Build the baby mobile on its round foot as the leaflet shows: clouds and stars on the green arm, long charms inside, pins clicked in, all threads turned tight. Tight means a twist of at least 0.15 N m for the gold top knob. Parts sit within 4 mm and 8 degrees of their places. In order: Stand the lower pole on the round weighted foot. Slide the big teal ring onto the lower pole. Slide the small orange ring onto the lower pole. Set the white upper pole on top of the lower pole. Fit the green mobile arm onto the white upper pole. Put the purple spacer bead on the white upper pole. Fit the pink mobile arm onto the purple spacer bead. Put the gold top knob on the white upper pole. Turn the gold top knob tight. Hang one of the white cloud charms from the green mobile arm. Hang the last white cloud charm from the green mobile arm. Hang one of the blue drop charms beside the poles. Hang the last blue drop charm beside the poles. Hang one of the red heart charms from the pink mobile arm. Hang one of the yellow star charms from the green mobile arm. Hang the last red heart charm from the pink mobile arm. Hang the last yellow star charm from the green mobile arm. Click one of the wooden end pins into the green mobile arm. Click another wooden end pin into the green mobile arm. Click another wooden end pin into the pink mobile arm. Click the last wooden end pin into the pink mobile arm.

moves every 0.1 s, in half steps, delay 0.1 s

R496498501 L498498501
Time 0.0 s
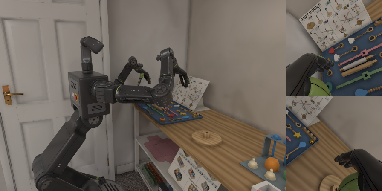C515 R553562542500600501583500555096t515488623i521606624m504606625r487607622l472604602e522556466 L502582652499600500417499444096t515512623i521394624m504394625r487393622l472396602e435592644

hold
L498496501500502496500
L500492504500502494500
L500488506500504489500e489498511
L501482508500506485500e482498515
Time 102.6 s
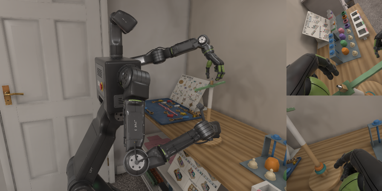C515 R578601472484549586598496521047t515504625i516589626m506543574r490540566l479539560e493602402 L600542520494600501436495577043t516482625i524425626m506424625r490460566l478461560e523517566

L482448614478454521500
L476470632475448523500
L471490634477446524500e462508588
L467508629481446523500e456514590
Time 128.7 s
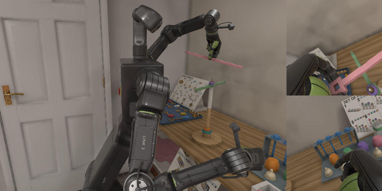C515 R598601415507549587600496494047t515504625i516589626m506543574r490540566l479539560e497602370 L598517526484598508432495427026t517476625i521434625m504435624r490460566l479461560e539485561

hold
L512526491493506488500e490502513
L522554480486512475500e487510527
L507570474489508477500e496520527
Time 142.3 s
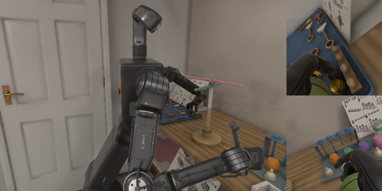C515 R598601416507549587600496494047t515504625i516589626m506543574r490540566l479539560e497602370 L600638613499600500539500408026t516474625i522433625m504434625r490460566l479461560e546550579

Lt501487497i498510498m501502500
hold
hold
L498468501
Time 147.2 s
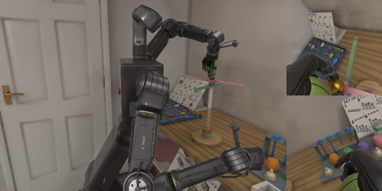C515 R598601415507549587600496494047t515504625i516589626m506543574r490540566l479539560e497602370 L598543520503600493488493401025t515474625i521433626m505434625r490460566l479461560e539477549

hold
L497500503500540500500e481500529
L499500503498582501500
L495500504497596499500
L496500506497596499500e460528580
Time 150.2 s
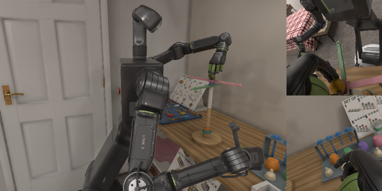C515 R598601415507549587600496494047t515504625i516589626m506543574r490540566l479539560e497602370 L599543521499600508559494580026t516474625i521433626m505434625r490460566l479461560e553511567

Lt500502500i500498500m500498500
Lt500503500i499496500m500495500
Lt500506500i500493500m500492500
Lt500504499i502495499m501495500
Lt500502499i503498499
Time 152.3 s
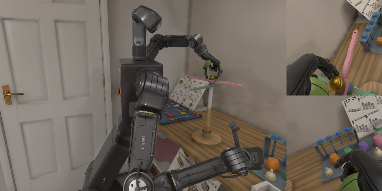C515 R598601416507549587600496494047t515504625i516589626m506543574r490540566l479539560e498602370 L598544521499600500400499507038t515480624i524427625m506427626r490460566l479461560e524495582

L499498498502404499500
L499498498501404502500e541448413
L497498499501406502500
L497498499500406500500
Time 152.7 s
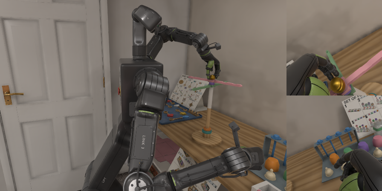C515 R598601416507549587600496494047t515504625i516589626m506543574r490540566l479539560e497602370 L598544520499600499420499440038t515480624i524427625m506427626r490460566l479461560e532483566

L498498501500404500500e544480416
L500498500501406502500
L498498501501406502500
L498500501500424500500
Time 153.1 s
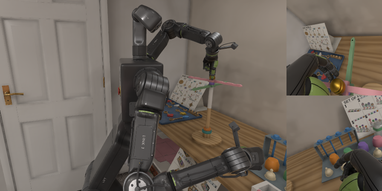C515 R598601415507549587600496494047t515504625i516589626m506543574r490540566l479539560e497602370 L599544520500600500479500402038t515480624i524427625m506427626r490460566l479461560e541478549

L498498501500462500500
L495498504
hold
hold
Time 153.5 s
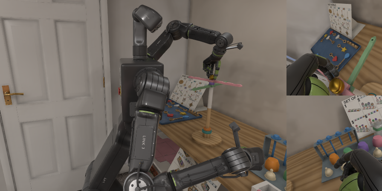C515 R598601415507549587600496494047t515504625i516589626m506543574r490540566l479539560e497602370 L599544520499600500514500401038t515480624i524427625m506427626r490460566l479461560e545480543

Lt500495500i500510500m500505500
hold
Lt500495500i500505500m500505500
Lt500501500m500506500
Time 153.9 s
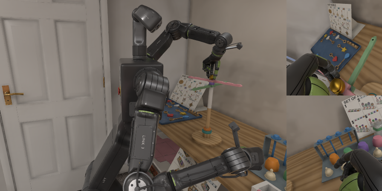C515 R598601415507549587600496494047t515504625i516589626m506543574r490540566l479539560e497602370 L599544520499600500514500401029t515476624i524434625m506431626r490460566l479461560e545480543

Lt501493499i499504499m500503499r500500499
Lt502477493i498513497m500509496r500500497l500500498
Lt503468489i498516495m500512494
Lr500500497l501500497
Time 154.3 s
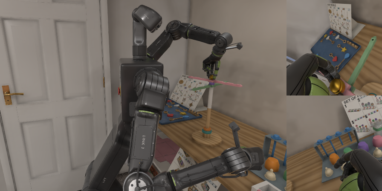C515 R598601415507549587600496494047t515504625i516589626m506543574r490540566l479539560e497602370 L598544520499600500513500401025t515475624i524435625m506434625r490460565l479461559e545480543

Lt503470489i498517494m499514494r500500497
Lr500500497l501499497
L499498503500518500500t503472490i497516495m499513495r500500497e489494504
L497498503500558500500t503474491i497515495m500512495r500500497l500500498
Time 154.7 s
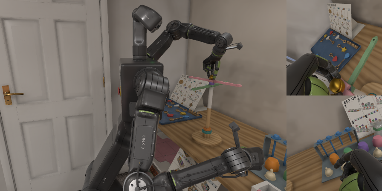C515 R598601415507549587600496494047t515504625i516589626m506543574r490540566l479539560e497602370 L599544520499600500513500401023t514473624i525435625m506435625r490460561l479460556e545480543

L495498504500590500500t503476492i497514496m500510496l500500498
L495498504500602500500r500499497l500500498e456500573
L497498503499602498500t504474491i497515495m500511495l500499498
L496498501499600498500t504473491
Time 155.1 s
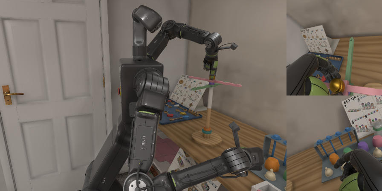C515 R598601415507549587600496494047t515504625i516589626m506543574r490540566l479539560e497602370 L598544520499600500457500410023t514473624i525435626m506435625r491460558l479460553e538479553

L496498501500602500500m500512495r499499499l500499499e456538590
L496498501500602500500m499511496l500499499
L496498501499600498500
L496498501497600499500t503475492r500498499e466564571
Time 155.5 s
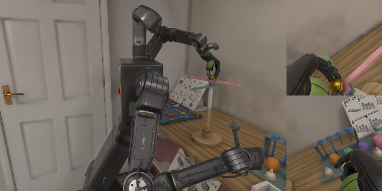C515 R598601415507549587600496494047t515504625i516589626m506543574r490540566l479539560e497602370 L598544520499600501406500465023t515473624i525435626m506435625r490458556l478459551e529486573

L497498503498598501500
L498498501498594501500t503476492i497514495m501509496
L498498501500592500500e516582535
L498498501500594500500e533590524
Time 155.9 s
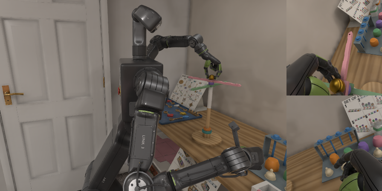C515 R598601416507549587600496494047t515504625i516589626m506543574r490540566l479539560e497602370 L598544520500600501407499537023t515474624i525435625m506435625r490457556l478458551e524500585

L499498503498596501500
L499498503498600501500t503474491i497515495m499510496
L496498501500602500500
L497498499500604500500t503473491i497516495m500511496
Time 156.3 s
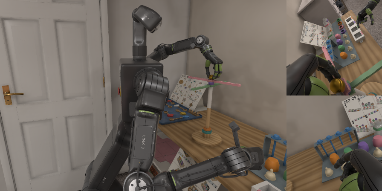C515 R598601416507549587600496494047t515504625i516589626m506543574r490540566l479539560e497602370 L598544521499600500454500589023t515474624i524435625m506435625r490457556l478458551e532514587

L499498498500602500500e570510449
L500498500500602500500
L498498501502596499500e562492435
L497498499502562499500
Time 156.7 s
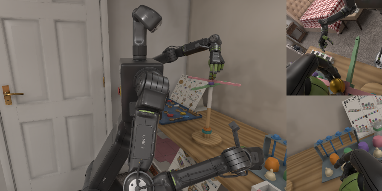C515 R598601416507549587600496494047t515504625i516589626m506543574r490540566l479539560e497602370 L598544521500600499529501596023t515473624i524435626m507435625r490457556l478458551e547518577

Lt503475492i497515495m499510496
Lt503479494i497513496m499508497
Lt502483496i498511497m500506498
L497498503500500500500
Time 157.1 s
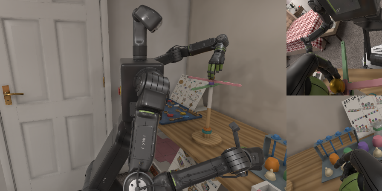C515 R598601415507549587600496494047t515504625i516589626m506543574r490540566l479539560e497602370 L598544520500600500554501584024t515474624i524435626m506435625r490457556l478458551e552517571

Lt502482495
Lt501489497i499507498m500504499
Lt500498500i499501500m500501500
Lt500502500i500498500m500498500
Lt500503500i500496500m500496500
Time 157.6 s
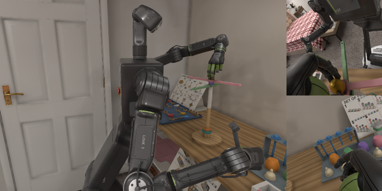C515 R598601415507549587600496494047t515504625i516589626m506543574r490540566l479539560e497602370 L598544521499600499554501584025t515475625i524435626m506434625r490457556l478458551e552517571

Lt500506500i500492500m500492500r500501501l500501501
Lm500493500r500501502
Lt500502500m500497500r500502506l501502505
Li500500499r500501504l501501504
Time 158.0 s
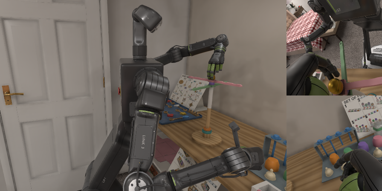C515 R598601416507549587600496494047t515504625i516589626m506543574r490540566l479539560e497602370 L598544521499600500554501584038t515480625i524427626m506427625r490458557l478459552e552517571

L497498499500484500500r500501506
L497498499500448500500r500501505l501501503e466494535
L496496501500418500500
L494496502500404500500l500501502
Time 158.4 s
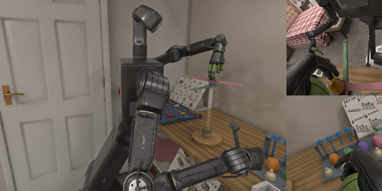C515 R598601415507549587600496494047t515504625i516589626m506543574r490540566l479539560e497602370 L598544520499600500538500592038t515480625i524427625m506427625r490460564l479461556e549516574

L494498502499402498500r500500501l500500502e431490553
L496500501499402498500
L497498499499404498500
L499498498500404500500e450474520
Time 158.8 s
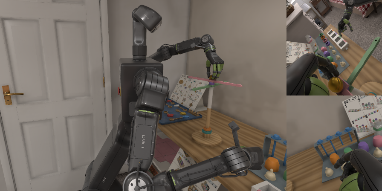C515 R597600416507549587600496494047t515504625i516589626m506543574r490540566l479539560e497602370 L598544521500600501468499595038t515480625i524427625m506427625r490460566l479461559e534514586

L499498496500404500500
L499496496499406498500
L499496498499406498500e489454487
L499498498498404501500
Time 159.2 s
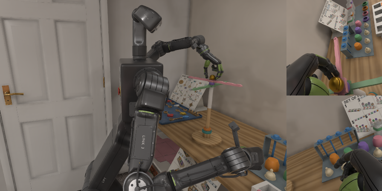C515 R598601416507549587600496494047t515504625i516589626m506543574r490540566l479539560e497602370 L598544520500600501414499550038t515480625i524427625m506427625r490460566l479461559e526507588

L497498499500404500500
L499498498500404500500e530440445
L499498498500402500500
L500498500500402500500
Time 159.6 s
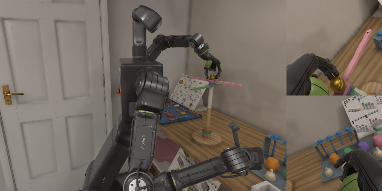C515 R598601416507549587600496494047t515504625i516589626m506543574r490540566l479539560e497602370 L598544520500600500402500481038t515480625i524427625m506427625r490460566l479461559e530496579

L498498501500402500500e545452418
L498498501501402502500
L497498499501414502500
L496500500501452502500
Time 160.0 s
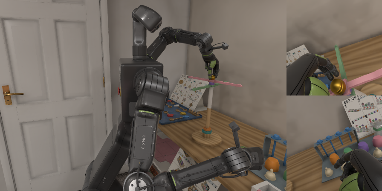C515 R598601415507549587600496494047t515504625i516589626m506543574r490540566l479539560e497602370 L599544520500600500439500421038t515480625i524427625m506427625r490460566l479461559e539486563

L496498501
L495498504500498500500
hold
hold
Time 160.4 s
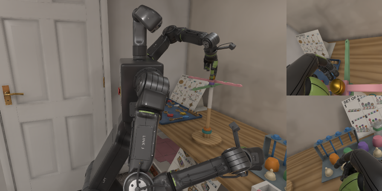C515 R598601415507549587600496494047t515504625i516589626m506543574r490540566l479539560e497602370 L599544520500600500458500409038t515480625i524427625m506427625r490460566l479461559e542485558

Lt500494500i500507501m500505500
Li500510501
L498498501t500494500i500505500m500505500
Lt500495500i499503499m500505500
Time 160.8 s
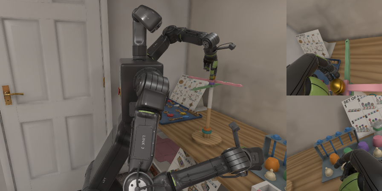C515 R598601415507549587600496494047t515504625i516589626m506543574r490540566l479539560e497602370 L599544520500600500458500409030t515476625i524433626m506431625r490460566l479461559e542485558

Lt501497499i499505499m500501499
Lt502481494i498514496m500508496r500500498l500499499
Lt504467488i497520494m499514494r500500497l501500497
Lt504464485i497521493m499515494r500500497l501500497
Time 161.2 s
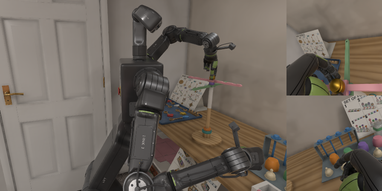C515 R598601415507549587600496494047t515504625i516589626m506543574r490540566l479539560e497602370 L599544520500600500458500409024t515474624i524435626m506435624r490460565l479461559e542485558

Lt504469488i497519493m500512495r500500497l501500497
Lt504472490i498517494m500510496r500500497
L496498501500512500500t503475491r500500497l500500498
L496498501500548500500t503477492i498515495m500508497r500500497l500500498
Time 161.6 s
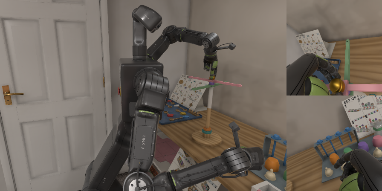C515 R598601415507549587600496494047t515504625i516589626m506543574r490540566l479539560e497602370 L599544520500600500457500410023t514473624i525435626m506435624r490460561l479461555e542485558

L497498503500582500500t502481494i497513496m500506498l500500498e461518565
L495498504500594500500r500499497l500499498
L494498502500596500500t503479494m500507498
L496498501500596500500t503477493i498514496m500508497l500499499e456552575
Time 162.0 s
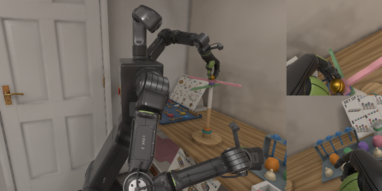C515 R598601415507549587600496494047t515504625i516589626m506543574r490540566l479539560e497602370 L598544520500600501414500449023t514474624i524435626m506435624r491460558l479460552e535489570

L496498501498596501500r499499499l500499499
L496498501498596501500
L496498501497596499500r499499499l500499499e474554544
L498498501497594499500t502478493m500507497r500498499
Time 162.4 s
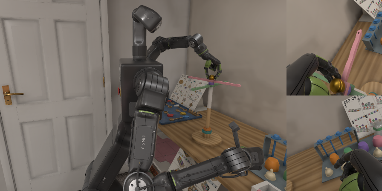C515 R598601416507549587600496494047t515504625i516589626m506543574r490540566l479539560e497602370 L598544520499600501402499519023t515473624i525435626m506435624r490459557l478459551e528501584

L498498501498594501500
L499498503500594500500
L498498501500596500500
L496498501500598500500e547526482
